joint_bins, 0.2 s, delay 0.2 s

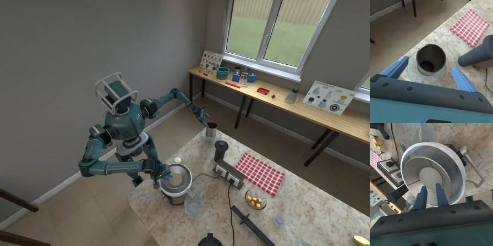R joints 111 28 -108 79 -62 60 -104, 573 -62 262, 20 41 -89, -47 -76 -45, 22. L joints 118 100 -113 119 -126 71 -124, 427 533 219, 57 36 -74, 53 -84 0, 110. Torso joints 498. Base. Camera 973 -314 1161, -51 51 -69, 73 68 -3

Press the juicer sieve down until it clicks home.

121 146 129 143 125 113 123 51 128 128 128 128 128 128 128 255 128 128 128 128
